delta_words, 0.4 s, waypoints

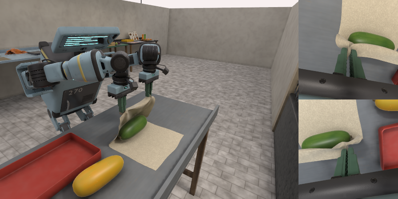R -107 349 648, 0 100 1, -57 1 -82, 2. L 7 340 807, 0 100 0, -57 0 -82, 8. Base. Camera 541, 1 42 91, 100 -3 0

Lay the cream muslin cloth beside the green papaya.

R right 40 down 57 near 29 tipaway 0 close 2 L right 39 down 60 near 27 tipright 1 close 3 B500500500
